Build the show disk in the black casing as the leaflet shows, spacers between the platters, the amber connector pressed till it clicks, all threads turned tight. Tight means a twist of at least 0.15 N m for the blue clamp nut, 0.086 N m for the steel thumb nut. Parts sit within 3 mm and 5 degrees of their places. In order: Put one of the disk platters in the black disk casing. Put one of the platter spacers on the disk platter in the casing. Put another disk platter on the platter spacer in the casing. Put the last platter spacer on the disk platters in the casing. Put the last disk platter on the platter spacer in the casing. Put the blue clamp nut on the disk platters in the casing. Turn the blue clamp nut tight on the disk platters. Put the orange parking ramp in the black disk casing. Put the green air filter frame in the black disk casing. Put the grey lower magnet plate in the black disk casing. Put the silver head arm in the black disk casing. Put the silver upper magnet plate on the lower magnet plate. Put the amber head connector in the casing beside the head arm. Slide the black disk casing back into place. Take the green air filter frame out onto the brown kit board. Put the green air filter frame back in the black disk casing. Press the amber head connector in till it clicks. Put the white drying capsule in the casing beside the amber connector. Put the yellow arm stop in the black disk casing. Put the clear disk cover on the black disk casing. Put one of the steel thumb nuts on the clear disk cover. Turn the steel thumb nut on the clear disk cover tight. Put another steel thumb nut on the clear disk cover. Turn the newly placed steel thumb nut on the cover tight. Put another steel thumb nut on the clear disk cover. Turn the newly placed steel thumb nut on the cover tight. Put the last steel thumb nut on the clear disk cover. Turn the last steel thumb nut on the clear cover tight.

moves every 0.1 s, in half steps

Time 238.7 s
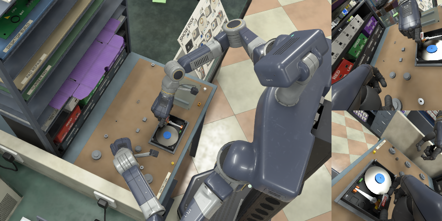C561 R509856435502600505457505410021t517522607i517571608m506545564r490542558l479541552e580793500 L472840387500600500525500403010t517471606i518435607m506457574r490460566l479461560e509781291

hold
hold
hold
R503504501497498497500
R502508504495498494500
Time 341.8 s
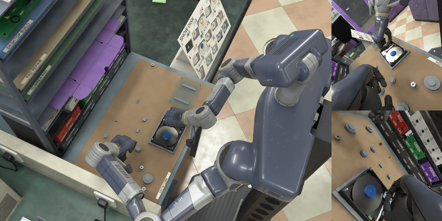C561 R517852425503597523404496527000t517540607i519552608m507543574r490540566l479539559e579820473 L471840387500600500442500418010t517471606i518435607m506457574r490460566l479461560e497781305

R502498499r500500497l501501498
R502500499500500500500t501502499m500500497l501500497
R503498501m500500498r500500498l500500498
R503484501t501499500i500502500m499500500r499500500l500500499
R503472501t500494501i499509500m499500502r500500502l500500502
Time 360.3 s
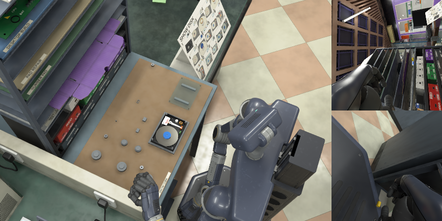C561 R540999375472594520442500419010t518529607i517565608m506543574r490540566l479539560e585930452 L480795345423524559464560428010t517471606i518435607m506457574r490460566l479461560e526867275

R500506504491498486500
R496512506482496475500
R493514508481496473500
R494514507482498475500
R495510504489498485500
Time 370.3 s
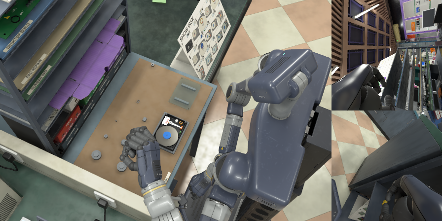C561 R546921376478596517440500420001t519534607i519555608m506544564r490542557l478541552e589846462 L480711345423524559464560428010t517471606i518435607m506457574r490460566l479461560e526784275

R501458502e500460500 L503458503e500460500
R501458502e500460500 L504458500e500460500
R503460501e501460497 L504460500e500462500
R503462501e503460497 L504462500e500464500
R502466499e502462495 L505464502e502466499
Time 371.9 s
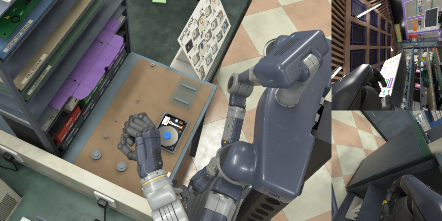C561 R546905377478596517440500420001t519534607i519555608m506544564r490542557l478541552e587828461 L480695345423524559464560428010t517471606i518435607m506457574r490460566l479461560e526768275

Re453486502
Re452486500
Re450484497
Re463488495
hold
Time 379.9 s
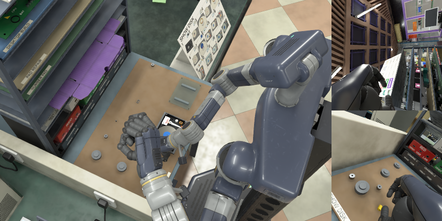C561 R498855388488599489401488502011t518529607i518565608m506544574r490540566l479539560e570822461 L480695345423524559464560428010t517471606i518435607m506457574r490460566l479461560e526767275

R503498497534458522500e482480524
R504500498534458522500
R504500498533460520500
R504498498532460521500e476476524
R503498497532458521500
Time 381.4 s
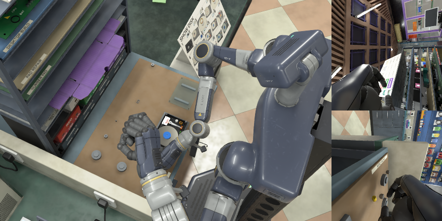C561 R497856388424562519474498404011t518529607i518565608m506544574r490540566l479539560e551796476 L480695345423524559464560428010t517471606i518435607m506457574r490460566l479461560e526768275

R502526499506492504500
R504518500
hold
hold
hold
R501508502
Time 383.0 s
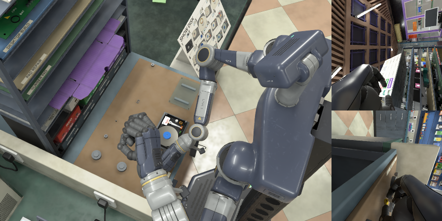C561 R496863388422560518477500403006t517532606i518563608m506544574r490540566l479539560e553800475 L480695345423524559464560428010t517471606i518435607m506457574r490460566l479461560e526768275

Ri501495500
Ri501495500
Ri501495500
Rt500502500i501494499
Rt500503500i501494499
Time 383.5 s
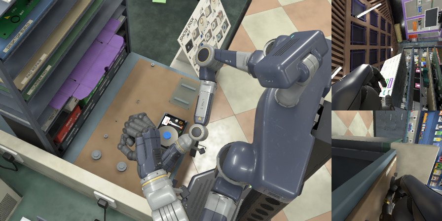C561 R496863388422560518477500403002t518534606i518559609m506544574r490540566l479539560e553800475 L480695345423524559464560428010t517471606i518435607m506457574r490460566l479461560e526767275

Rt500503500i501494499
Rt500503500i501494499
Rt500499499i500498498
Rt501501498i501496497m500500498r500500498l500501498
Ri501496497m500500497r500500497l501500497
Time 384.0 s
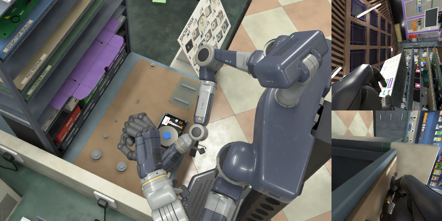C561 R496863388422560518477500403000t518535606i519557608m507544574r490540566l478539559e553800475 L480695345423524559464560428010t517471606i518435607m506457574r490460566l479461560e526767275

Rt501503498i501495498m500500497l501501497
Rm500500497r500500497l501501497
Rt500502499m500500497r500500497
Rt500503499m500500497l500500498
Rm500500497r500500497l500500498
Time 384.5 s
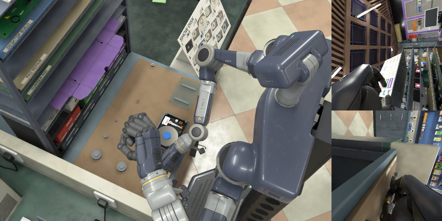C561 R496863388422560518477500403000t518536606i519556608m507544569r490540561l479540555e553800475 L480695345423524559464560428010t517471606i518435607m506457574r490460566l479461560e526767275

R503498503m500500497l500500498
R503492503
R503482501m500501498r500501499l500501499
R503476501497502499500t500502499i500498499m500501500l500501500
R500480500489510494500m500500501r500501500l500500501
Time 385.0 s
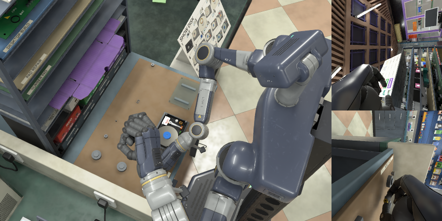C561 R496860388423561518477500403000t518535606i519556608m507544565r490541558l478541553e552798476 L480695345423524559464560428010t517471606i518435607m506457574r490460566l479461560e526767275

R499488498481518487500m500499502r500501501e507508501
R502494499474524481500e511514499
R502496499470528478500
R502496499470528478500
R501496497470528478500
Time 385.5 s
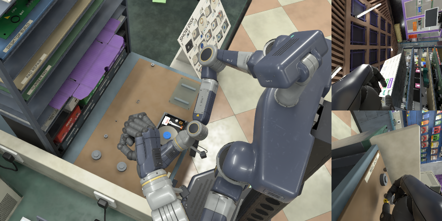C561 R497859387441579516451482415000t518535606i519556608m507543567r490542559l478540554e556803476 L480695345423524559464560428010t517471606i518435607m506457574r490460566l479461560e526767275

R502498499470528478500
R500500500471528480500
R500498500471528480500
R500498500468528479500e520520495
R501498502468528479500
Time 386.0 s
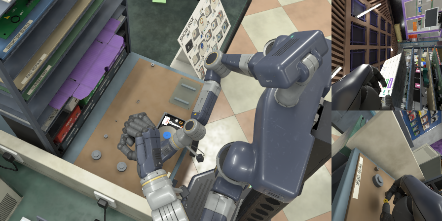C561 R497859386462592504426473438000t518535606i519556608m507543567r490542559l478540554e562810475 L480695345423524559464560428010t517471606i518435607m506457574r490460566l479461560e526767275

R501500502471528480500
R503500501470528478500
R501500502470528478500
R501500502471526480500
R501500502471526480500
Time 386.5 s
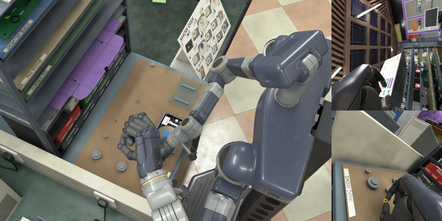C561 R497860386479597487410475465000t518535606i519556608m507543567r490542559l478540554e569816472 L480695345423524559464560428010t517471606i518435607m506457574r490460566l479461560e526767275

R501500502470528478500e519516489
R501502502470528478500
R502502504470528478500
R503502503470528478500
R503502503471526480500
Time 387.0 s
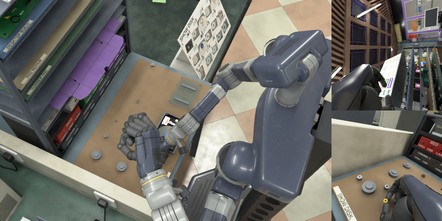C561 R498860385492593463401490496000t518535606i519556608m507543567r490542559l478540554e576821468 L480695345423524559464560428010t517471606i518435607m506457574r490460566l479461560e526767275

R503504501475524483500e519512489
R503512501483516488500
R503518501493508494500
R503512501
hold
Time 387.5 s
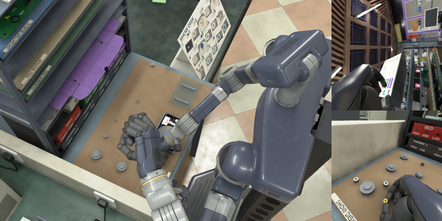C561 R498863385495588452400500510000t518535606i519556608m507543567r490542559l478540554e580824466 L480695345423524559464560428010t517471606i518435607m506457574r490460566l479461560e526767275

hold
hold
R503502501
R503506501
R503508501
R503506501
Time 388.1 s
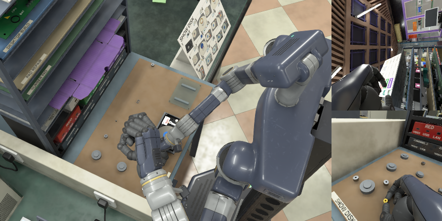C561 R498865385495588452400500509000t518535606i519556608m507543567r490542559l478540554e580824466 L480695345423524559464560428010t517471606i518435607m506457574r490460566l479461560e526767275

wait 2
Rt500501499m500500501r500500501l500500501
Rt500501500i500499500r500500501l500500501
Rt500499500i500501500m500500499r500500499l500500499
Rt500498500i500502500m500500499r500500499l500500499
Rt500496501i499504500
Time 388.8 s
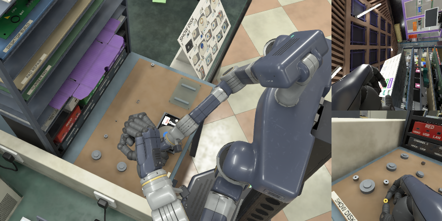C561 R498865385495588452400500509000t518534606i519556608m507543567r490542559l478540554e580824466 L480695345423524559464560428010t517471606i518435607m506457574r490460566l479461560e526767275

Rt500495501i499505500
Ri499505500
Rt500496500
Rt500497500
R503494501498500501500
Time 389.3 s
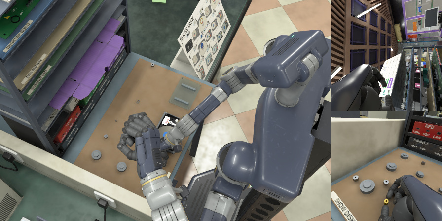C561 R498865385495588452400500509008t518529606i518562607m507543567r490542559l478540554e580824466 L480695345423524559464560428010t517471606i518435607m506457574r490460566l479461560e526767275

R503488501t500498500
R503482501t500502500i500501500m500500503r500500502l500500502
R503478501m500500505r500498503
R503476501m500500506r500498504
R502476499r500498503l500500502
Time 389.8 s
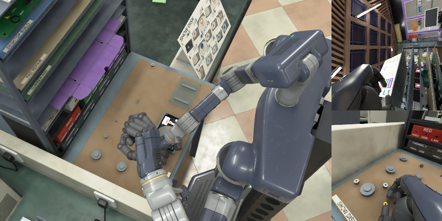C561 R498860385495587451400500509008t518530606i518563607m507543571r490540562l478540555e580824466 L480695345423524559464560428010t517471606i518435607m506457574r490460566l479461560e526767275

R503486501m500500503r500500502
R503494501r500500502
Rr500501502l501499503
hold
R503496501t500499500i500501500 L503502503
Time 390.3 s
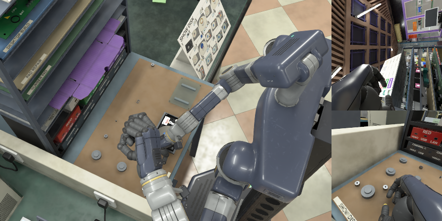C561 R498859385495587452400500509007t518531606i518563608m507543574r491540566l479539559e579823466 L480695345423524559464560428010t517471606i518435607m506457574r490460566l479461560e526767275

R503480501502500499500e485492507 L501520506494504496500
R503464501506500499500e471486509 L499542512488506492500
R502464499527498496500e437474498 L495568518482508489500
R503472497550496494500e404458478 L491588524477512484500
R501484493562496496500e391448460 L489600525474514481500
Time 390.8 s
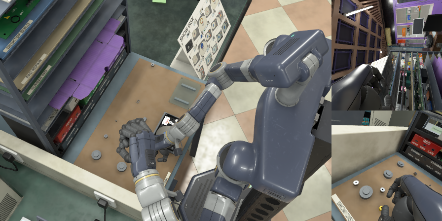C561 R498851386498597476400500508009t518530606i518564608m507543574r491540566l479539560e566818465 L478713350431541560464552423010t517471606i518435607m506457574r490460566l479461560e526772276

R501496493562498496500e400448445 L489606525472512482500
R502506495557498496500 L490606527472512482500
R504514498549498497500 L491604528472514482500e494516507
R504524500528498498500 L492604530471514480500e493514508
R505528502511498499500 L492604530471512480500e489512509
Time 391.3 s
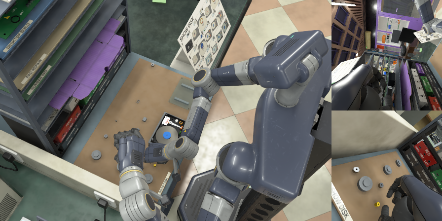C561 R498856386501599517400500506009t518530606i518564608m507543574r491540566l479539560e548808452 L474744357448567553462537415010t517471606i518435607m506457574r490460566l479461560e524778278

R503518503 L490604531472512482500e487512510
L489606529474512481500e485508511
L488606527473512479500
L488606527472514482500
L489606529472514482500e472504520
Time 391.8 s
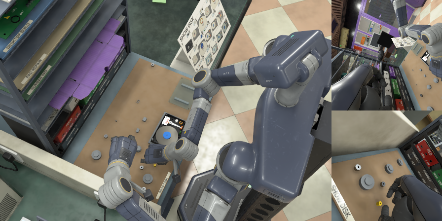C561 R498857386501598518400500506009t518530606i518564608m507543574r491540566l479539560e548808451 L472772363465585540457524413010t517471606i518435607m506457574r490460566l479461560e519781283

L489606529472512482500e470498521
L489606529472512482500e464502528
L488606532472512482500e459506535
L488606532472512482500e457504540
L489606529472514482500e457504544
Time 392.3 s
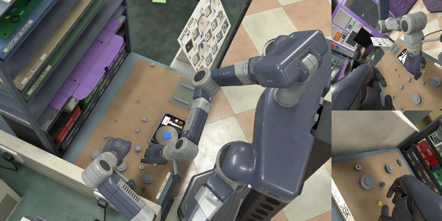C561 R498857386501598518400500506009t518530606i518564608m507543574r491540566l479539560e549808451 L468806371488598516448508415010t517471606i518435607m506457574r490460566l479461560e509782291

L490600527475512483500e456506549
L492590526478510486500e459506550
L494568520482508491500
L497544512489506494500
L501520506
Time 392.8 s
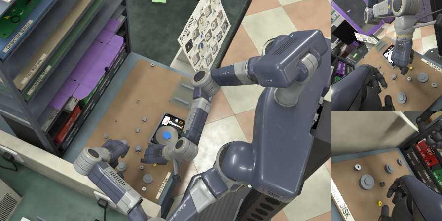C561 R498857386501598518400500506009t518530606i518564608m507543574r491540566l479539560e548808451 L466825376500600501442500419010t517471606i518435607m506457574r490460566l479461560e500784302

hold
L503498501500500500500
hold
R503500501
hold
hold
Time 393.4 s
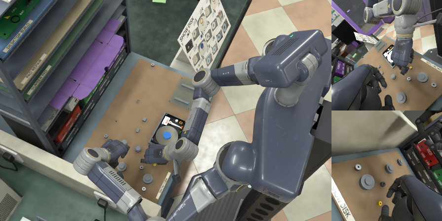C561 R498857386501598518400500506009t518530606i518564608m507543574r491540566l479539560e549808451 L466826376500600500442500419010t517471606i518435607m506457574r490460566l479461560e500784303

L503496501
hold
hold
hold
R503512501
R503526501
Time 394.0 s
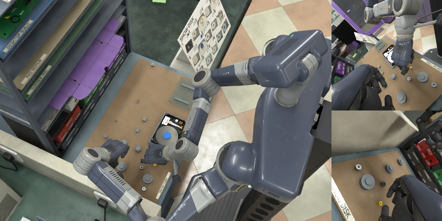C561 R498858386501598518400500506009t518530606i518564608m507543574r491540566l479539560e549809451 L466826376500600500442500419010t517471606i518435607m506457574r490460566l479461560e500784303

R503528501498500501500
R503520501
R503510503
hold
hold
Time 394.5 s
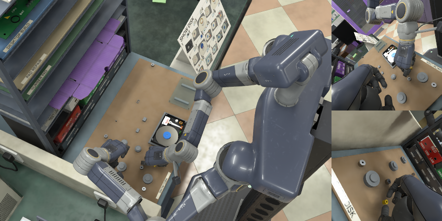C561 R498863386501599517400500506009t518530606i518564608m507543574r491540566l479539560e551810451 L466826376500600500442500419010t517471606i518435607m506457574r490460566l479461560e500784303

Rt500504500i500496500
Ri500495500
hold
Rt500502500i501495500
Rt500502500i501495500
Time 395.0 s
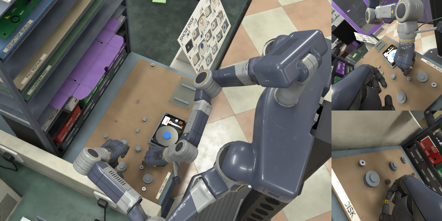C561 R498863386501599517400500506001t518534606i518558608m507543574r491540566l479539560e551810451 L466826376500600500442500419010t517471606i518435607m506457574r490460566l479461560e500784303

Ri501495500
Rt500502500i500495500
Rt500499500i500499500
Rt500502499i500498498m500500498r500500498l500500498
Rt501503498i501497497m500500497r500500497
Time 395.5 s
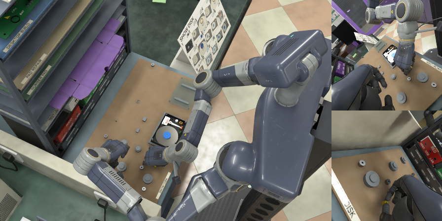C561 R498863386501599517400500506000t518535606i519555608m507543573r491540565l479539559e551810451 L466826376500600500442500419010t517471606i518435607m506457574r490460566l479461560e500784303

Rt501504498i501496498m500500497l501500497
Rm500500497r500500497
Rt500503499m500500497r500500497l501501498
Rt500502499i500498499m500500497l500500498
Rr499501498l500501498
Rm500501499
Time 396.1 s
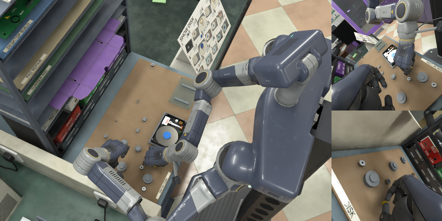C561 R498863386501599517400500506000t518535606i519555608m507543568r490540560l479540555e551810451 L466826376500600500442500419010t517471606i518435607m506457574r490460566l479461560e500784303

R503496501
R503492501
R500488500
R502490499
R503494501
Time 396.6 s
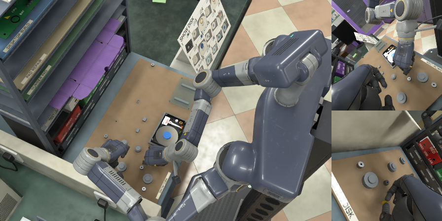C561 R498861386501599517400500506000t518535606i519554608m507544568r490541560l479540554e550810451 L466826376500600500442500419010t517471606i518435607m506457574r490460566l479461560e500784303

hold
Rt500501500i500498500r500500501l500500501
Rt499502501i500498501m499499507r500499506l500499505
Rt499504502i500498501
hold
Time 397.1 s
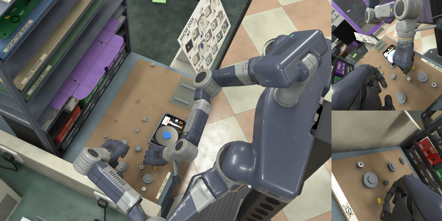C561 R498861386501599517400500506000t518538606i519552608m506543571r490540563l478540557e550810451 L466826376500600500442500419010t517471606i518435607m506457574r490460566l479461560e500784303

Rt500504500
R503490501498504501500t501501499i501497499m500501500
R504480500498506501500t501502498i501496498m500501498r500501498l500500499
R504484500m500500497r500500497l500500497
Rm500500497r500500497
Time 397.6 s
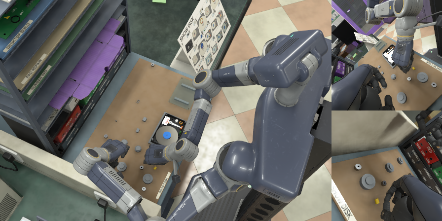C561 R498859386501599516400500508000t518540606i520551608m506544573r490540565l478539559e550810451 L466826376500600500442500419010t517471606i518435607m506457574r490460566l479461560e500784303

Rm500500497r500500497
R503494501498504501500t500502499i500498499r500501499
R503484501495512503500t500499499i500503499m500500501r500500501l501500500
R504478498487526506500t500495500i499508500m500500502r500500502l501500502
R507478497478542510500t500493501i499510500r500500504l501499503
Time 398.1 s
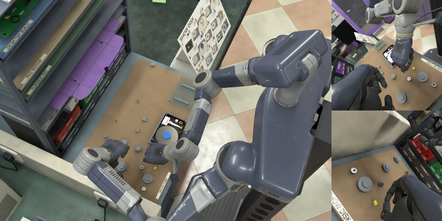C561 R498856386500599511402498519000t518538606i519554607m506544571r490540563l479539557e550810450 L466826376500600500442500419010t517471606i518435607m506457574r490460566l479461560e500784303

R509480496475552512500t500494501m500500502r500500502l500500502
R506480495473556513500i499504500m500500502r500500502l500500502e510512478
R506482495475554512500m500500502e508510479
R505486497480542509500e507510481
R506492499486528504500m500500501e506506489
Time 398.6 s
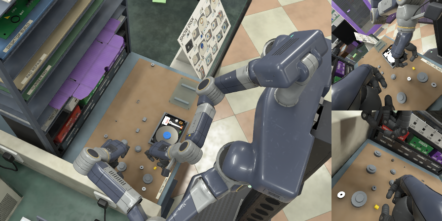C561 R499851383491599491420498560005t518533607i518562608m506544574r490540566l479539560e554814444 L466826376500600500442500419010t517471606i518435607m506457574r490460566l479461560e500784303

R504496500493514503500
R503498501
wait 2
Ri500501501
Rt500494507i498507509
Rt501484515i497523517
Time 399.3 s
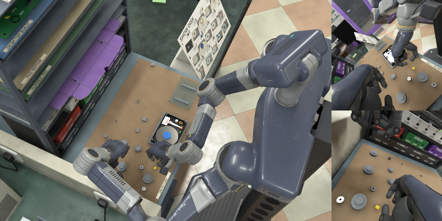C561 R499851383488598487426500567007t518531608i517564611m506543574r490540566l479539560e554815444 L466826376500600500442500419010t517471606i518435607m506457574r490460566l479461560e500784303

Rt500468517i497536514
Rt499466510i499533506
Rt499472502i501518500
Rt498485498i501508498
hold
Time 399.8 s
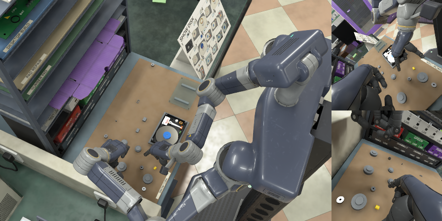C561 R499851383488598487426500567069t517490624i515604624m506544574r490540566l479539560e554815444 L466826376500600500442500419010t517471606i518435607m506457574r490460566l479461560e500784303

Rt498498499
hold
R503500501498500501500t499512501i499492500
R503500501495500504500t500517501i500489500
R505500502494500505500t500516501i500489500
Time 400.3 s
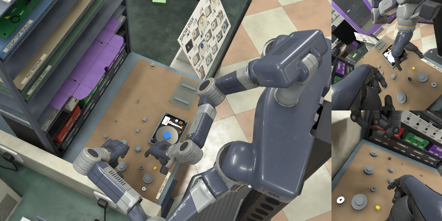C561 R499851383487598485426500567056t515498624i515594626m506544574r490540566l479539560e555815444 L466826376500600500442500419010t517471606i518435607m506457574r490460566l479461560e500784303

R505500502494500505500t500513500i500489500
R503500501494500507500t500514500i500487500
R503502501494500507500t500514500i500488500
R503502503492500506500t500512500i500489500
R503500503492500506500t500509500i500488500
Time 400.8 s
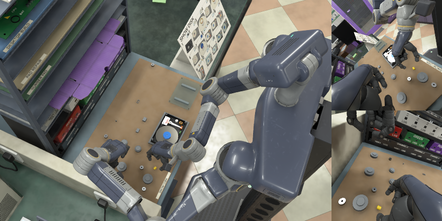C561 R499851383481596479426500567027t515519624i515577625m506544574r490540566l479539560e558818447 L466826376500600500442500419010t517471606i518435607m506457574r490460566l479461560e500784303

R505502502493500508500t500508500i500488500
R503504503493500508500t500508500i500494500
R503502503493500508500t500502500i500495500
R503500503491500509500t500503500
R503502503491500509500i500496499
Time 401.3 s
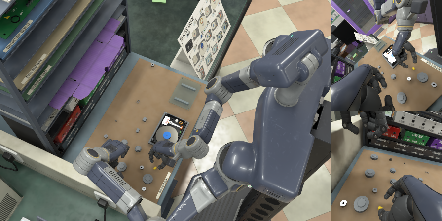C561 R499852383475593472426500567013t515527624i515565626m506543574r490540566l479539560e563821450 L466826376500600500442500419010t517471606i518435607m506457574r490460566l479461560e500784303

R503502503491500509500t501507499i501492498m500500498r500500498l500500498
R503502501491500509500t500501500i500498500m500501500r500499500l500500499
R504504500492500506500t500504499i500496499m500500499r500500499l500500499e515506513
R503502503492500506500t499499501i499504501m500500501r500500501l500500501
R503502503493500508500
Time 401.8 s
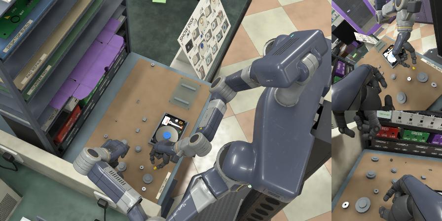C561 R499853383469589465425500567006t515531624i516560625m506544573r490540565l478539559e569823453 L466826376500600500442500419010t517471606i518435607m506457574r490460566l479461560e500784303

R505504502493500508500
R505504502493500508500t500499500
R503502503492500506500
R503502501492500506500
R503504501494500505500
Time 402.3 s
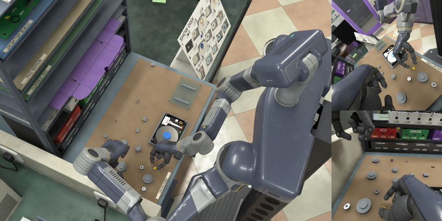C561 R500854383463583458425501567009t515530625i515563625m506544574r490540566l478539560e575826455 L466826376500600500442500419010t517471606i518435607m506457574r490460566l479461560e500784303

R503504501495500504500
R504506500
R503508501
R501506502501500502500
R502506504
